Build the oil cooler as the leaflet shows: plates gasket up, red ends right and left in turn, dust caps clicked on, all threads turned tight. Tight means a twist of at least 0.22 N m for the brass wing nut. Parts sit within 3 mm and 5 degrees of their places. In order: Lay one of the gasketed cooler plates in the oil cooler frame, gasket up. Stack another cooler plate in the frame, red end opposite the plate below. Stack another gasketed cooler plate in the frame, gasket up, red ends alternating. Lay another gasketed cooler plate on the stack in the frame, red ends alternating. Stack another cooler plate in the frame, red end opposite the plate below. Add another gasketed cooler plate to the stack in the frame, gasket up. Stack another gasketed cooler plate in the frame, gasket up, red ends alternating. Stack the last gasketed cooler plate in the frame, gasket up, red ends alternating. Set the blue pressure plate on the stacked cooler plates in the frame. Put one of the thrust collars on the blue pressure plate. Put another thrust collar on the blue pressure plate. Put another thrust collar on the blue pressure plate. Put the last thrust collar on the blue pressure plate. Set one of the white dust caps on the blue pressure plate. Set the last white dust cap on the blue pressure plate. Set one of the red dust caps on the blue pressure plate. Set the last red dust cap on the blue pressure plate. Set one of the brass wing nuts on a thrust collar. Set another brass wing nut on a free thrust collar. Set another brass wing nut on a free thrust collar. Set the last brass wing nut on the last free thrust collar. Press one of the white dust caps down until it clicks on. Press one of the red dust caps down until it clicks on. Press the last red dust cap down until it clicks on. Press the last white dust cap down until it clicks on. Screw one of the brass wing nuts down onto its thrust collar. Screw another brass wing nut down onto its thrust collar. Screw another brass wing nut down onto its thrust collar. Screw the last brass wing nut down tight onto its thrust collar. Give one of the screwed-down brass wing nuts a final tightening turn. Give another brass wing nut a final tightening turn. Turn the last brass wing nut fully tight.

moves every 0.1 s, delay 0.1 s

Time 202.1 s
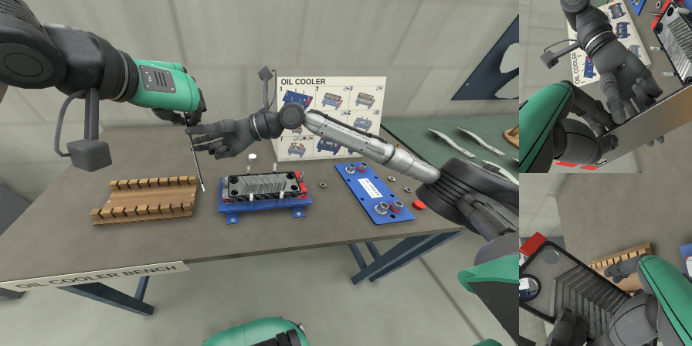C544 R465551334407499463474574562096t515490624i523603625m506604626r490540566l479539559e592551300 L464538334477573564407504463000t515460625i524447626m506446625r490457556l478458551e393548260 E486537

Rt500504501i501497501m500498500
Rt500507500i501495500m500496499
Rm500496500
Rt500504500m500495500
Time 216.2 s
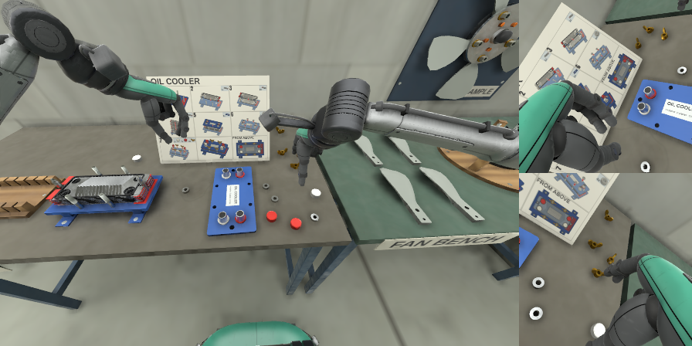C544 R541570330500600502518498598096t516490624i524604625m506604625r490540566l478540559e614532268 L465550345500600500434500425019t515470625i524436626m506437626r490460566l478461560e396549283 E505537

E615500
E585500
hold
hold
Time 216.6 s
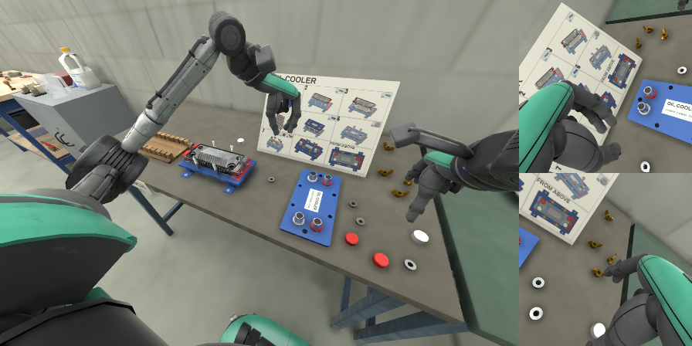C543 R579570304501600502558498582096t516490624i524604625m506604625r490540566l478540559e619532217 L517550349500600500409500459019t515470625i524436626m506437626r490460566l478461560e428549321 E529537

hold
hold
hold
hold
hold
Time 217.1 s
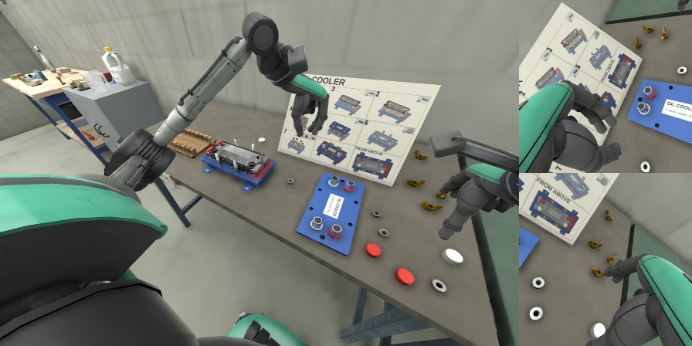C543 R585570298501600502564498577096t516490624i524604625m506604625r490540566l478540559e618532208 L526550348500600500406500467019t515470625i524436626m506437626r490460566l478461560e435549327 E534537

hold
Lt500507501i499491502m500506495
Lt499521502i496476502m499518480
Lt500535500i494465499m499519463
Lt500535497i495468496m501511460
Li494480496m501503470
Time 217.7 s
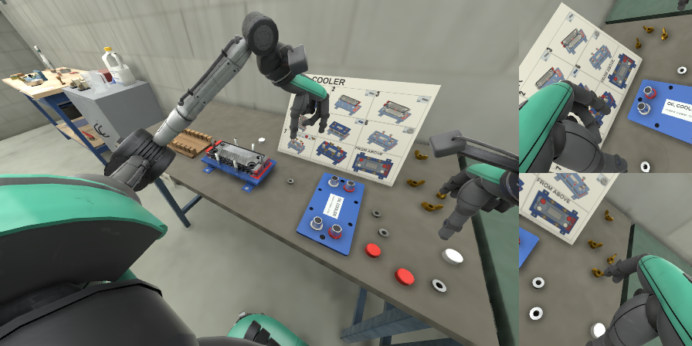C543 R585570298501600502564498577096t516490624i524604625m506604625r490540566l478540559e618532208 L526550348500600500406500467057t515501626i519403626m505457590r490460566l478461560e435549327 E534537

Lt500511497
Lm500501494
hold
Lm500500499
Rt499499500i498500500m499488499
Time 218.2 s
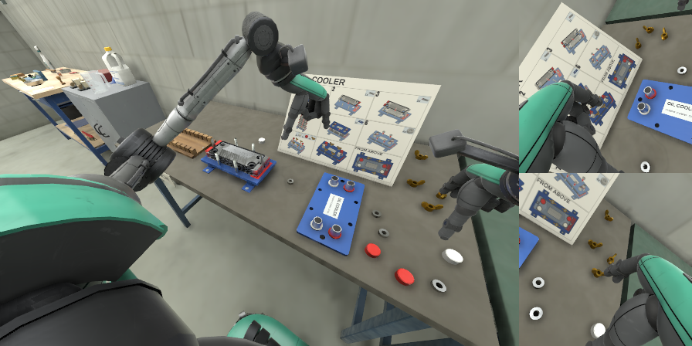C543 R585570298501600502564498577096t516490624i524604625m506604625r490540566l478540559e618532208 L526550348500600500406500467071t515512623i515396624m506457575r490460566l478461560e435549327 E534537

Rt499498499i495501499m499461489
Rt500498499i493502499m499445466
Ri494502499m501455452
Rm501478461
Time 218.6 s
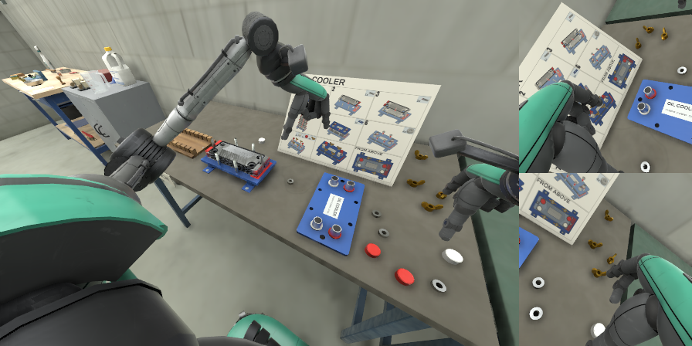C543 R585570298501600502564498577074t515488623i517606624m505549594r490540566l478540559e618532208 L526550348500600500406500467071t515512623i515396624m506457575r490460566l478461560e435549327 E534537

Rm501495481
Rm500499494
hold
hold
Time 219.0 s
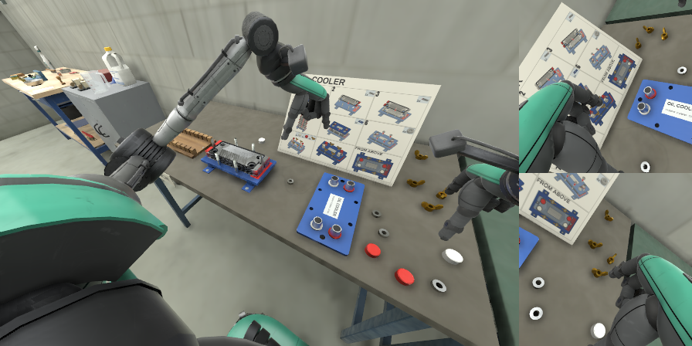C543 R585570298501600502564498577071t515488623i516606624m506544574r490540566l478540559e618532208 L526550348500600500406500467071t515512623i515396624m506457575r490460566l478461560e435549327 E534537

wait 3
R492500501500497500500t500502501i500497501 L505504500500503500500t500497501i500501500
R484500503500493500500t500505502 L510508501500507500500t500495502i500503501
R480501504499491500500i500496501 L513510501500508500500t500492502i500503501m500500499
R481501504499491500500t500507501i500494501 L513509501500508500500t500489502i500506501m500500497r500500498l501499498
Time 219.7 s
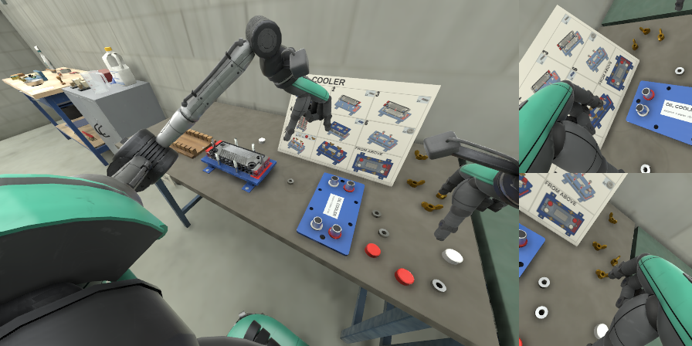C542 R581571299501600502559498581067t515491624i516603625m506544574r490540566l478540559e618533211 L529553348500600500404500473066t515509624i515400626m506457575r490460566l478461560e438550327 E534537

R481500504500491501500t500504501i500495502 L513509501500508500500t500497500i500503500m500499500r501500500l501500500
R481500504500491501500t500508501i500491502m501500498r500500498l501500498 L513509501500508500500t501500500i500501500r501500500
R481500504499492500500t499502499i499495500m501500500r500499500l501500500 L513509501500508499500t501495501i500505501m500500499r500500499l500500499
R481500504499492500500i499497499r500500501 L512509501500508499500t500500499i500503500m500500501r499500501l500500501
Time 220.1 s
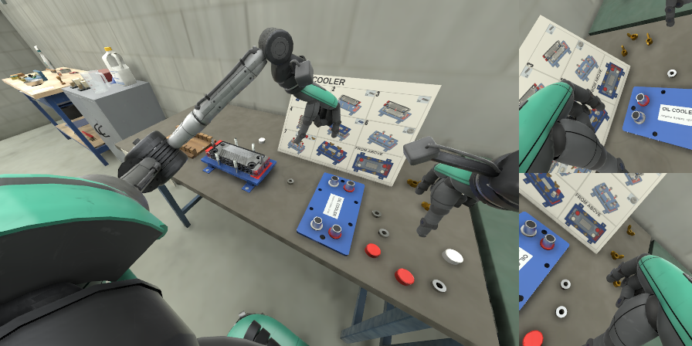C543 R573571300501600501548499588056t515498625i516595627m506544573r490540565l479540558e617533215 L534557348499600500401499484060t515504625i515403626m506456574r491460566l479461559e442552328 E534537

R481500504500491500500t500500499m500500501r500500501 L512510501500508500500t500495499
R481501504500491501500t500504500i500497500 L513510501501508500500t499496498i499502498m500500501r500500501l500500501
R481501503500491501500t500505500i500495500e497498509 L513509501501508500500t500498499i500501499
R481500503500492500500t500505500 L513509501500508500500t500496500i500503500
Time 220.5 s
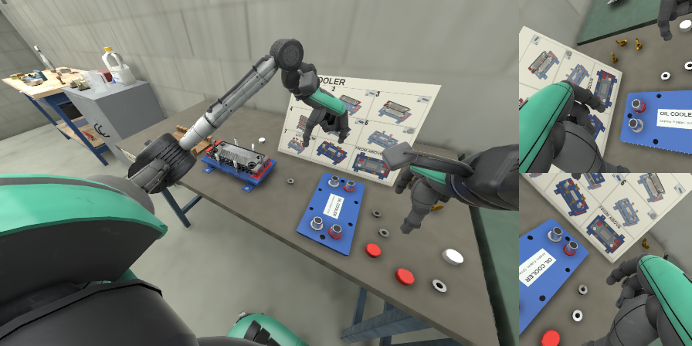C543 R565571302500600500537500593052t515501624i515592626m506544574r490540566l479539559e616533219 L540561349500600500400500496050t515497624i515408625m506456574r490460566l479461560e447554328 E534537

R480500504500492500500t500504500i500496500 L512509501500508500500t500495500i500506500
R481500504500492500500t500505500i500496500 L512509501500508499500i500505500
R481500504500491500500i500495500 L513509501500508499500t500496500i500504500
R481500504500491500500t500506500i500496500 L513510501500508500500t500496500i500505500
